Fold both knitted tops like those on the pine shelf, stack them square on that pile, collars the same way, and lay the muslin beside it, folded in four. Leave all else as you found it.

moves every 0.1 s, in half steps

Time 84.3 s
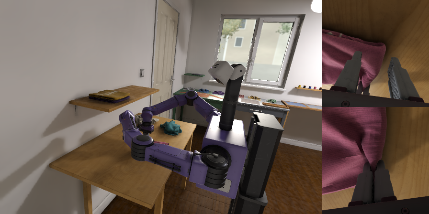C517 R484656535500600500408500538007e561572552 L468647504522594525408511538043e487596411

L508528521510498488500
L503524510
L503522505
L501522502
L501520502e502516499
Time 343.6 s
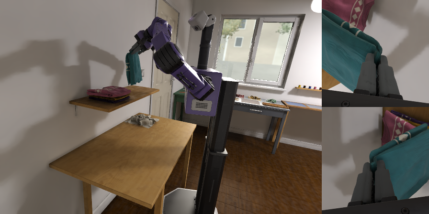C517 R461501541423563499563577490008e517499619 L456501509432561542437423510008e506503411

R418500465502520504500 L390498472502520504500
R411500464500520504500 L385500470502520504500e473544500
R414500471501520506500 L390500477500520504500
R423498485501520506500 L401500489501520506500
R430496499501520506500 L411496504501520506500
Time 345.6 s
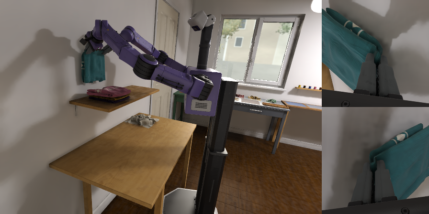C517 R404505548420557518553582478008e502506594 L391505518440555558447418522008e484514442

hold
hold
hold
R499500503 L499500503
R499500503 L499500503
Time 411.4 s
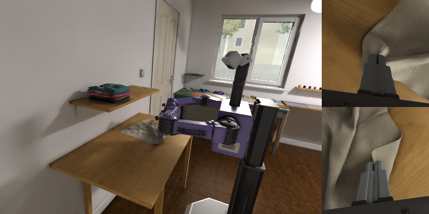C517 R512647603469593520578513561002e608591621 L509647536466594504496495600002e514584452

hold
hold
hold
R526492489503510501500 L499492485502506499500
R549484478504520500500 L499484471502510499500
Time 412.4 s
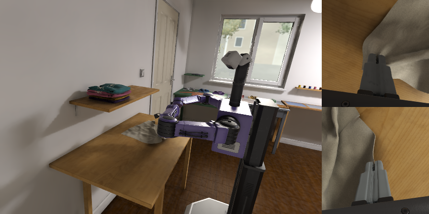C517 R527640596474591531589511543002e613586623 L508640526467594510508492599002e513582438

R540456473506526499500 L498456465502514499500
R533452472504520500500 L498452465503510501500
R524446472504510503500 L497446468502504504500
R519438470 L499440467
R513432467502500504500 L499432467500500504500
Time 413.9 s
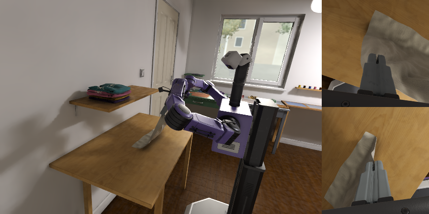C517 R538588575470586541593518533002e606560616 L508588506459589518516488598002e521560416

R512410483 L509410482501500506500e519462493
R512408483502500504500 L512408483e519462497
R510406484503500505500 L513408485502500504500e520462499
R511406486503500505500 L513406485503498505500e524456499
R512404487501500506500 L513404487503498505500e527454500
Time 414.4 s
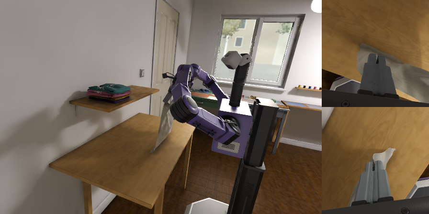C517 R540567571466584542592520533002e608548611 L511567502455588519516487598002e526551414

R513408489501500506500 L514408488503500505500e526456503
R508436494 L510436493e518470504
L505470497
hold
hold
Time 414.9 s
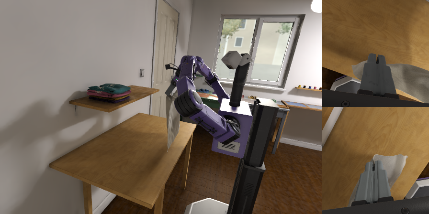C517 R541557570464583542592522533002e611541607 L513556501454587520516487598002e530545415

hold
hold
hold
hold
hold
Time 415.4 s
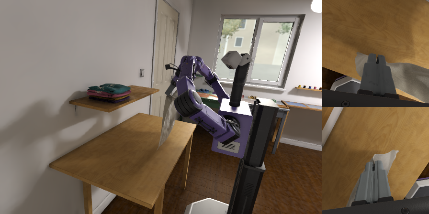C517 R541557570464583542592522533002e611541607 L513557501454587519516487598002e530545415

hold
hold
hold
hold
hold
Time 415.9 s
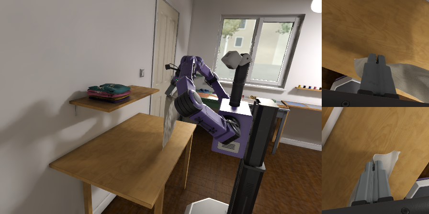C517 R541557570464583542592522533002e611541607 L513557501454587519516487598002e530545415

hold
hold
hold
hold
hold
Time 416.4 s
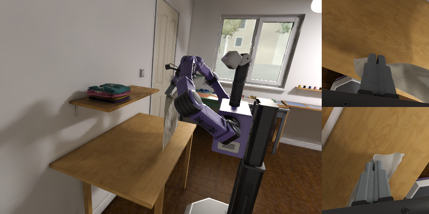C517 R541557570464583542592522533002e611541607 L513557501454587519516487598002e530545415

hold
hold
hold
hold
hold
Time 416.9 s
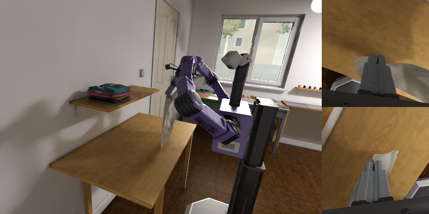C517 R541557570464583542592522533002e611541607 L513557501454587519516487598002e530545415

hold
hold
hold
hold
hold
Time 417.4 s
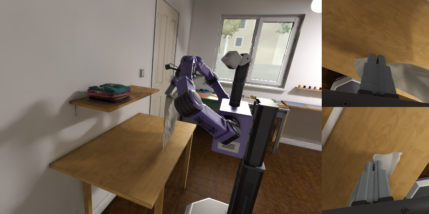C517 R541557570464583542592522533002e611541607 L513557501454587519516487598002e530545415

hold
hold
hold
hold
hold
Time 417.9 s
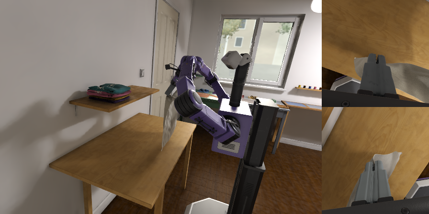C517 R541557570464583542592522533002e611541607 L513557501454587519516487598002e530545415

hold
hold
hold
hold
R509504496e511494499 L505504493
R520510490501500502500e516494501 L513508485
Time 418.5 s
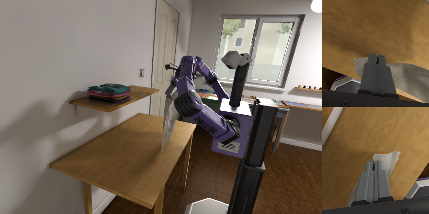C517 R542557570465583542592522533002e611541607 L513557501454587519516487598002e530545415

R527514487e519494502 L518512478
R529514486501500502500e515498504 L519510475
R527514487501500502500 L518512478
R528514488 L516512479
R528514488501500502500 L517512480
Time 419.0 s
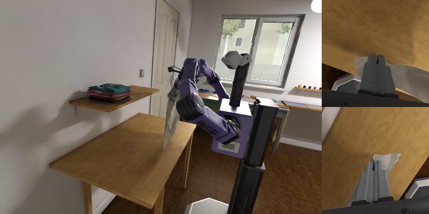C517 R548560567463582543591524533002e615540608 L517560496454586520516487598002e531547409

R527514487 L518512478
R527514487501500502500 L520512477
R525514487 L518510478
R518510491e510498502 L511506486
hold
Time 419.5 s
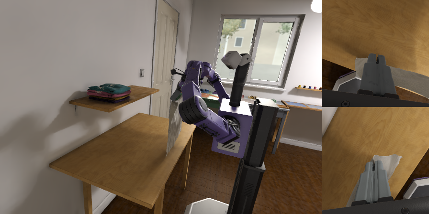C517 R553563564462582543591525534002e616541609 L520562491454586520516487598002e533548404

L502502499
hold
hold
hold
hold
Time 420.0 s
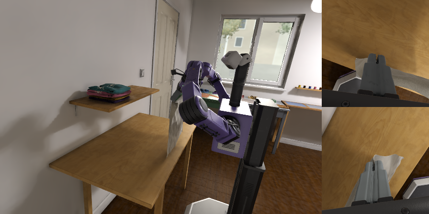C517 R554563564462582543591524534002e617541609 L521562491454587519516487598002e533548404

hold
hold
hold
hold
hold
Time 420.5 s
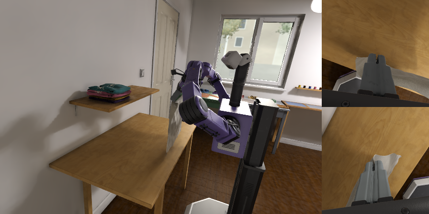C517 R554563564462582543591524534002e617541609 L521562491454587519516487598002e533548404

hold
hold
hold
hold
hold
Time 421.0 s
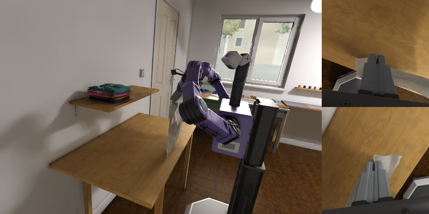C517 R554563564462582543591524534002e617541609 L521562491454587519516487598002e533548404

hold
hold
hold
hold
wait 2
R496508502 L496508502
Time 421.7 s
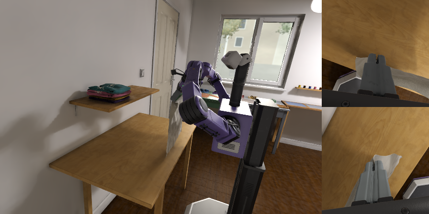C517 R554563564462582543591524534002e617541609 L521562491454587519516487598002e533548404

R491516504 L495516503
R485526505 L489524505
R478530509 L483528506
R470534513 L474534511
R462538517 L464540513
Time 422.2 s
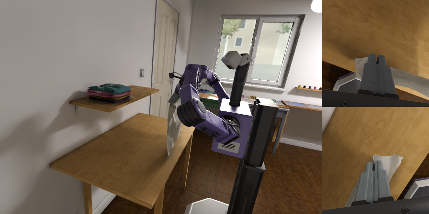C517 R550569566462582543591524533002e614544611 L518568492454587519516487598002e532551404

R453544519 L453544519e475532513
R446546522 L446546522e472536516
R446548522 L445546523500500500500e473534518
R448548521500500500500 L448548521e477532516
R452548520 L450548521499500498500
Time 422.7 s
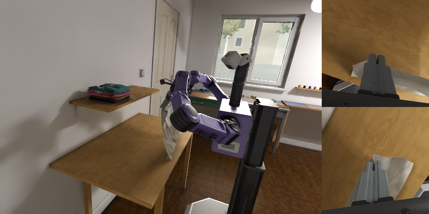C517 R538579571463582543591524533002e609550613 L506578497455587519516487598002e526558407

R452550520499500498500 L452550520
R452552520 L450552521499500498500
R450552521499500498500 L450552521
R450550521499500498500 L450552521499500498500
R450550521499500498500 L450550521
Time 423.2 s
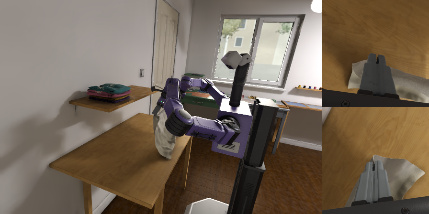C517 R527591575465583543592522533002e603556613 L495590502456588518516488598002e522565411

R448550521 L450550521e483534520
R448552521 L448550521e483536520
R448550521 L448550521e485536519
R447550520 L446550522e487528522
R448550521 L448550521e487532520
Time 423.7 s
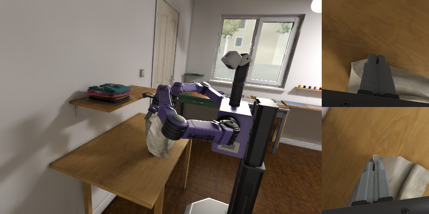C517 R515603580465583543592522533002e597563613 L483602507457588517516488598002e518572416

R446550522 L448550521
R446550522 L446550522
R450546521 L448546521
R466532513 L464530513
R483514506 L483512506
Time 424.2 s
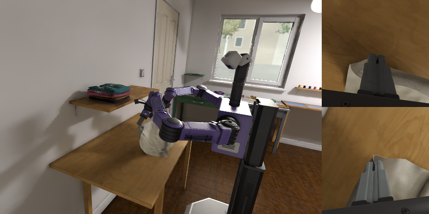C517 R504614585465583543592522533002e591569611 L471613511457588517516488598002e515578421

hold
L502498499
R502498499
hold
hold
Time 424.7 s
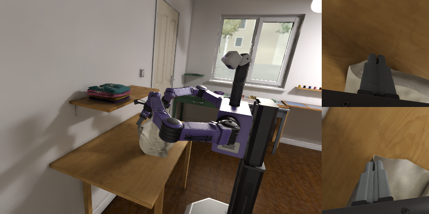C517 R503614585465583543592522533002e591570611 L471613511456588518516488598002e515578421

hold
hold
hold
hold
R489510505504500507500 L493512504504500507500
R478522509505500515500 L484526508507500514500
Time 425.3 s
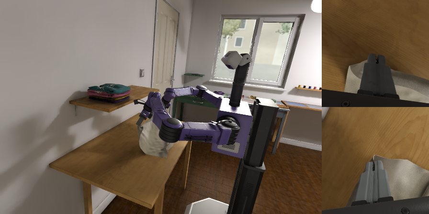C517 R503614585464583543592523533002e591570611 L471613512455588518516488598002e515578421

R470532513507500519500 L476536510507500519500
R467532514508500521500e499516503 L470536513508500521500e499532494
R465532515508500521500e494530501 L469536513508500521500e497534495
R462530514508500521500 L469536513510500520500
R462534514508500521500 L464536513508500521500
